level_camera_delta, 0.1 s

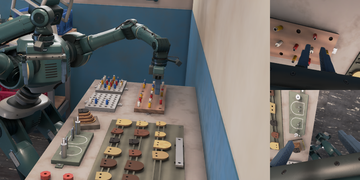R -283 393 1175, 0 100 0, -96 0 -28, 110. L 125 555 1569, -1 100 1, -11 0 -99, 24. Base. Camera 640, 1 33 94, 100 -4 0

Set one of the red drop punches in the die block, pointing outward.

R500500500 L517505502500500499500 B500500500
